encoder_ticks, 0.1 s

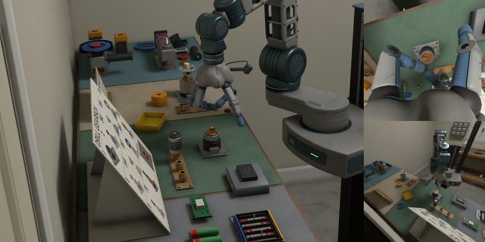R joints 74 -87 -4 118 0 66 1, 392 -96 117, 0 0 -100, 98 21 0, 5, tips 0 -11 127, 103 0 153, 0 12 127, -105 0 152. Torso joints 589. Base. Camera 1201 1320 838, -40 -82 -41, -88 46 -6
2891,1063,2004,3389,2047,2801,2056,5,0,-11,127,103,0,153,0,12,127,-105,0,152,589,0,0,2048

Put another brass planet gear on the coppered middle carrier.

2864,1074,2034,3368,2047,2792,1998,0,0,-9,126,102,0,153,0,8,124,-102,0,153,589,0,0,2048
